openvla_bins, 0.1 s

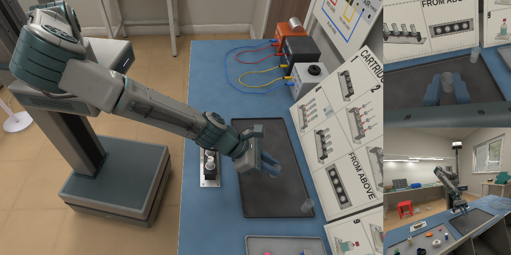R 225 109 651, 82 46 33, -17 75 -64, 20. Base. Camera 652, -4 -65 -76

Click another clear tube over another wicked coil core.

111 119 129 128 128 128 0 128 128 128
